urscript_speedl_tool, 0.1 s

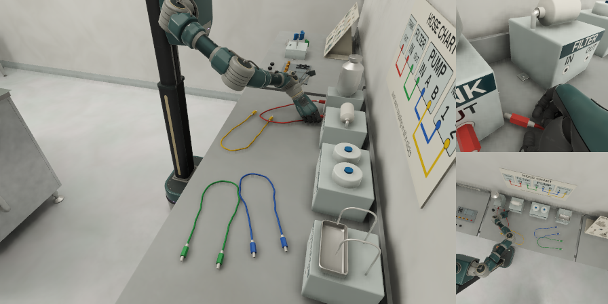R 395 690 1058, 50 86 14, 26 1 -97, 11, tips 17 28 106, 18 65 108, 6 44 74, -10 40 66, -22 39 60. Base. Camera 687, -1 64 77, 100 2 0

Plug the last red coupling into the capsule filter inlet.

speedl(in_tool([0.000, 0.000, 0.000, 0.00, 0.00, 0.00]), a=5)
rq_move(230)
set_thumb([0.004, 0.027, -0.003])
set_index([0.000, -0.028, 0.000])
set_middle([0.000, 0.000, 0.000])
set_ring([0.000, 0.000, 0.000])
set_little([0.000, 0.000, 0.000])
set_base([0.000, 0.000, 0.00])
